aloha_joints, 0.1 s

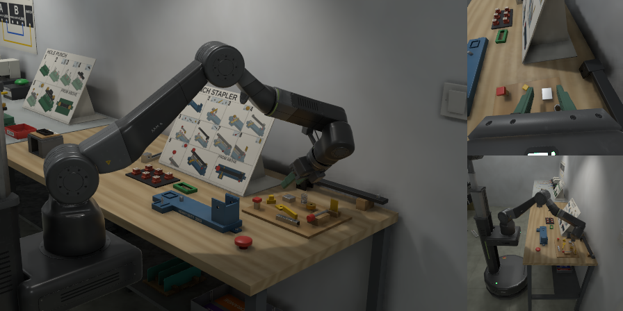R joints 25 63 46 41 90 63, 663 -167 71, 5 70 -71, 100 -8 0, 46. Torso joints 413. Base. Camera -596 -1212 668, 67 68 -30, 72 -70 2
[0.429, 1.094, 0.804, 0.724, 1.573, 1.096, 0.42, 0.413, 0.000, 0.000, 0.000]

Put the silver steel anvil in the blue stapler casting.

[0.425, 1.104, 0.804, 0.725, 1.563, 1.091, 0.42, 0.413, 0.000, 0.000, 0.000]
